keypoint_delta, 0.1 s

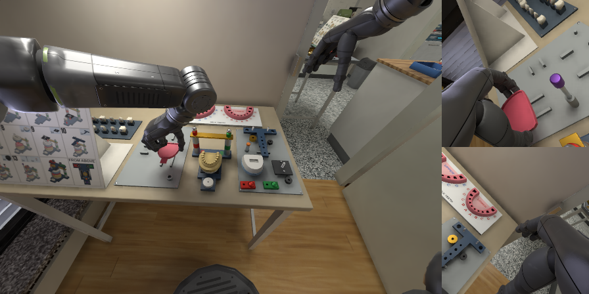R 265 141 395, 0 100 0, -20 0 98, 96, tips 15 -12 123, 21 106 124, 4 106 125, -13 107 122, -28 104 102. L -150 336 313, -1 100 0, 100 1 -4, 61, tips 15 -9 124, 24 -85 126, 7 -85 125, -11 -42 56, -22 -42 51. Base. Camera 1248, 3 72 69, 100 -4 0

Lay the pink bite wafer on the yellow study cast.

R500500500500500500500499500 L553491489485500500515500500t501485499i499509500m500508499r500500500l501501501
